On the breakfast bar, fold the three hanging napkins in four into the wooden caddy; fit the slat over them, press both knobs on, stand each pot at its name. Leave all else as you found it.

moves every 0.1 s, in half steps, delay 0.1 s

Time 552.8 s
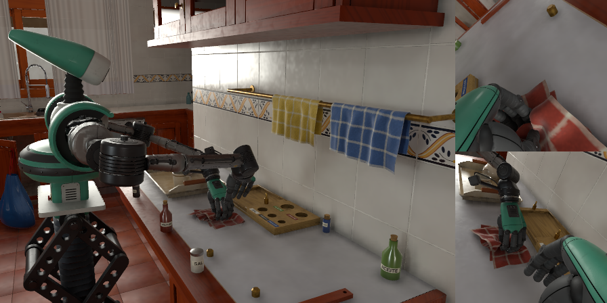C514 R501605530472593524524482596036t515521624i521572625m504573625r488573622l472575609e444555447 L489648591500600501451499587005t518452616i520436623m504429623r488422621l473421609e409579650

Lt497542508i500474502m500482502r500487500l500490500
Lt498536504i501475501m500483501r500489499l500490498
Lt500524501i501481499m500488500
Lt500515499i500494499m500496500l500497499
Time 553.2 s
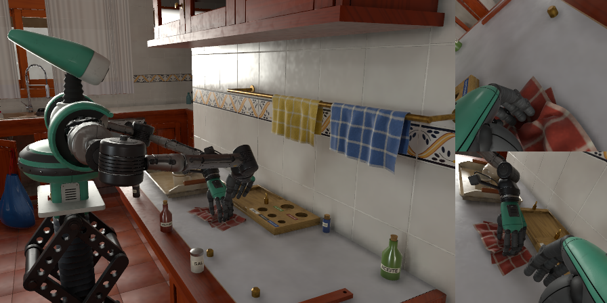C514 R501605530472593524524482596036t515521624i521572625m504573625r488573622l472575609e444555447 L489647591500600500451500587065t514490624i521410625m504411625r488410622l472409608e409579650

Lt501510499i500501500
hold
hold
Lt500501500
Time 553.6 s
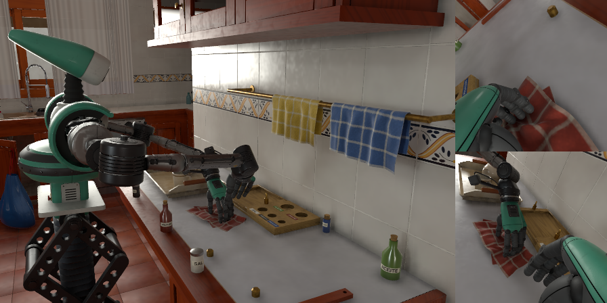C514 R501605530472593524524482596036t515521624i521572625m504573625r488573622l472575609e444555447 L489647591500600500451500587079t515502624i521409625m504408625r488409621l472408608e409579650

Lt500499500m500500501
Lt500498501i500502501r500502500l500501501
L501502502t500492501i500504500m500502500r500506500l500505501
L501494502t500488501i500506500m500503500e503488503
L500482500t500485501i500507500m500504500
L500464500t500489500i500505500m500504500r500503500l499501499
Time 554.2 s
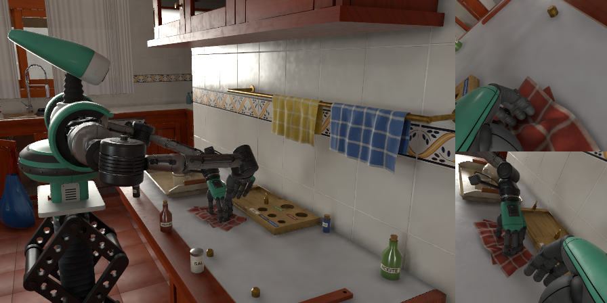C514 R501605530472593524524482596036t515521624i521572625m504573625r488573622l472575609e444555447 L489647591500600500451500587070t515496625i521413625m504410625r488414621l473414610e409578651

L497450499i500504500m500504500r500504500l499499499
L496452501500496500500t500501500i499500500m500502500r500501500
L493460505500492500500t500505500i500497500r500498500l500496499
L488468509499484498500t500507500i500495500m500499500r500496500l500495499
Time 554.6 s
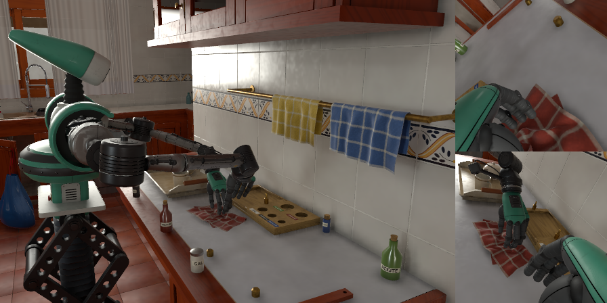C514 R501605530472593524524482596036t515521624i521572625m504573625r488573622l472575609e444555447 L489639591500600500450500587055t515486625i521418625m504414625r488417621l473418611e409574653

L485470512499478498500t500504499i500498500m500501500r500498500l500499499
L478474517499472498500l499496499
L477474517497468499500t500498500i500503500m500503500r500502500l499497499e472470534
L473480519497466499500t500494500m500502500l499499499e469472533
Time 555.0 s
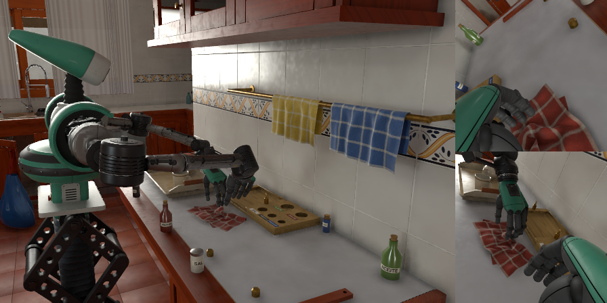C514 R501605530472593524524482596036t515521624i521572625m504573625r488573622l472575609e444555447 L486632593501600500438501578062t515491624i521415625m504415625r488414621l473415610e404569659

L474482521497464499500t500497500m500502500r500502500l500500499e469474531
L474484521497464499500t500496500i500502500r500503500l500503500
L475486520497464497500t500489499i500506500m500504500r500504500l500504500
L479488518497468497500t499500500i500501500m500501500
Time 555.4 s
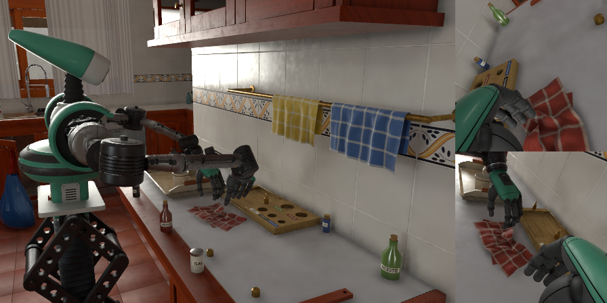C514 R501605530472593524524482596036t515521624i521572625m504573625r488573622l472575609e444555447 L481628597503600499420503560055t515487624i521417625m504417625r488416621l472414609e397564666

L480492516497470499500t500492499i500505499m500503499r500504500l500504500
L482492515498472501500t500503500i500502500m500502500r500502500l500501500
L481494518498472501500t500496500m500501500r500504500l500503500
L483494517497472499500t501488499i500507500m500504500
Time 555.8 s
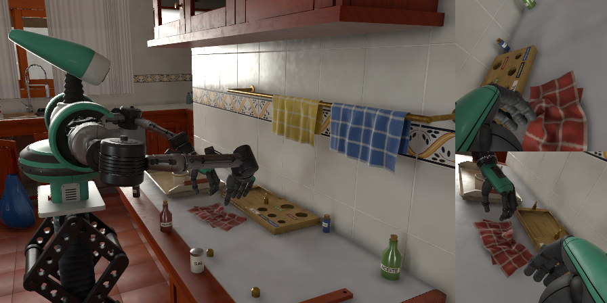C514 R501605530472593524524482596036t515521624i521572625m504573625r488573622l472575609e444555447 L477626601505600497409506541045t515481624i521422625m504420625r488421621l472419609e392564670

L482494515497472499500t500499500i500504500m500504500r500504500l500504500
L482496515497472499500i500502500m500505500
L483496517499472498500t500499500i500502500m500501500r500503500l500503500
L483496517497472499500t500490499i500505499m500501500
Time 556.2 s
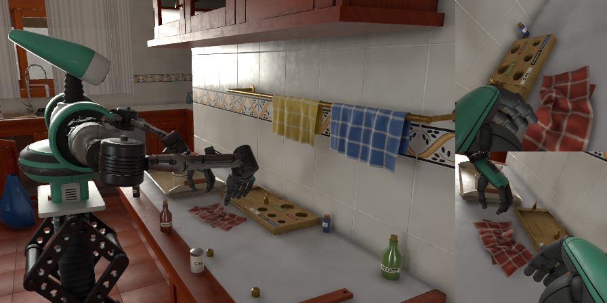C514 R501605530472593524524482596036t515521624i521572625m504573625r488573622l472575609e444555447 L473625604507600497403508521037t515478624i521427625m504424625r488425621l472423609e387566672

L483496517497472499500t500498500i500503500m500504500r500503500l500503500
L483498517498472501500t500499500i500502500m500502500e491502503
L483500517498472501500t500495499i500504500m500504500r500502500l500503500e493500503
L488498513498478501500t500503500i501500500
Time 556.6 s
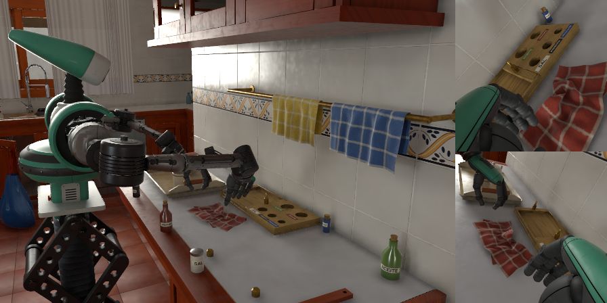C514 R501605530472593524524482596036t515521624i521572625m504573625r488573622l472575609e444555447 L469625608509600496400509501030t515474624i521430625m504428625r488428621l472426609e384568673

L491500505498488501500t500499500i500501500m500501500l500501500
L497500503500494500500t500506501i500498500m500501500
Lt500503501
hold
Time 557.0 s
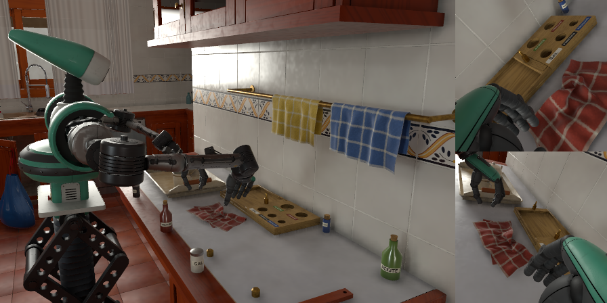C514 R501605530472593524524482596036t515521624i521572625m504573625r488573622l472575609e444555447 L468624610509600496401509489028t515473624i521432625m504429625r488429621l472428609e383568673

hold
R499502513500502500500m500499500r500499500 L497494503497502499500t500501500i500499500m500499500l500499500
R496506529497508499500m500501500 L493488511496502500500t500502500i500497500m500498500r500498500l500498500
R494512558496514495500t500504500i500497500m500499500 L487478522491502499500
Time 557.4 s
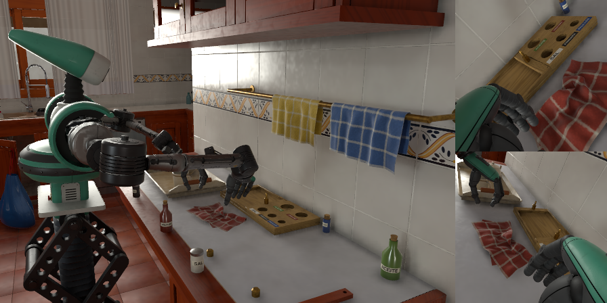C514 R501605531472593524525482595035t515521624i521572625m504572625r488573622l472575609e445555447 L467624610509599495401509490032t515477624i521430625m504430625r488429621l472427609e383568674

R491518580495520491500t500501500i500499500m500499500r500499500l500499500 L481470530488502496500t500503500i500497500m500497500r500497500l500497500
R489520592492524490500t500504500i500498500 L479466536485502495500
R490522593492526490500t500499500i499500500m500499500 L479468536484502497500t500503500i500498500m500497500r500498500l500497500
R490524593492526490500i499500500e542490533 L480468537482502498500t500503500i500498500r500498500
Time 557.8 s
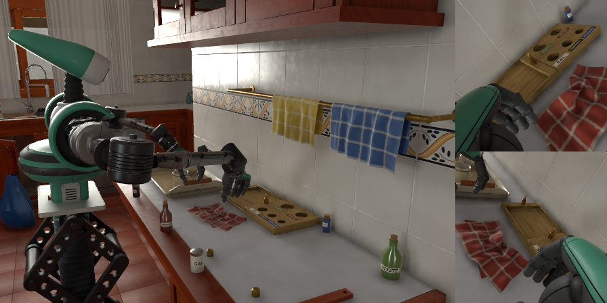C514 R500609548480595523538486592031t515524624i521570625m504571625r488572622l472574609e448554450 L464618616512598486401510490038t515479624i521427625m504426625r488426621l472424609e373565677

R490524593493524492500t500499500i500499500m500501500r500499500l500499500 L481472535482502496500t500503500i500497500m500498500r500498500l500497500
R490522593495524491500i501500500m500499500 L482474537482502496500t500503500i500497500m500498500r500497500
R487526592493524492500m500501500 L482474537482502496500t500503500i500497500m500497500l500497500
R486526593493522492500t500504500i500498500m500499500 L482474537482502496500t500503500i500497500m500496500r500496500l500497500
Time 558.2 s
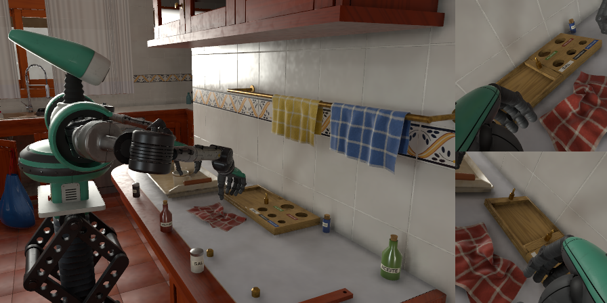C514 R498615567489597520552488584032t515523624i521570625m504571625r488571622l472573609e458552459 L460612623514595473401511490044t515483624i521423625m504424625r488423621l472421609e359562680

R487528592491522493500t500501500i500499500m500498500l501499500 L482476537482502496500
R487530590492524495500t500503500i500498500m500499500 L482478539479500495500t500504500i500496500m500496500r500496500l500496500
R487532590492524495500t500499500i500501500m500499500r500499500l500499500e548506600 L482480539479500495500t500503500i500498500m500498500r500498500l500498500
R487532590490524495500m500499500 L482480539479500495500t500506500i500495500m500495500r500495500l500495500
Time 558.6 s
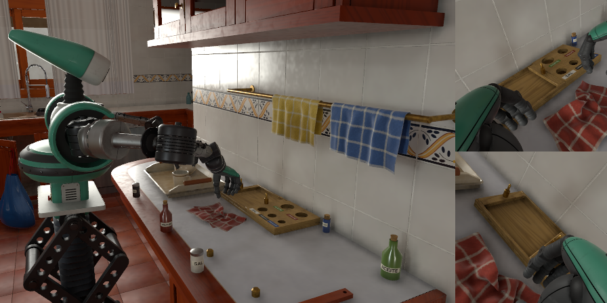C514 R495621585494599515565492576028t515526624i521568625m504570625r488570622l473572609e469552475 L456607630517590460402513489052t515486624i521420625m504419625r488419621l472417610e348559680

R489534590489524493500t500499500i500501500l500499500 L484480538476500494500t500502500i500498500m500498500r500498500l501498500
R487536590490524495500 L484482538474498495500t500506500i500494500m500495500r500494500l501495499
R485536591488524496500i500499500 L484484538474498495500t500502500i500498500m500498500r500498500l500499500
R484536589488524496500e501522628 L484484538474498493500t500506500i500494500m500494500r500494500l500498500
